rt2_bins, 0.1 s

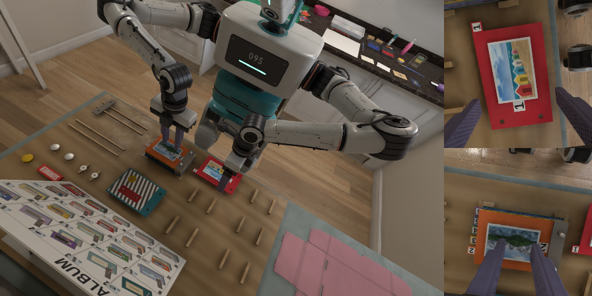R 422 -109 91, 0 0 -100, -1 100 0, 36. L 389 111 41, 0 0 -100, -100 0 0, 108. Camera 793 135 684, -61 -12 -78, -47 86 23

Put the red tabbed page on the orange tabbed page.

0 127 110 127 128 128 128 183 128 128 126 128 128 129 120
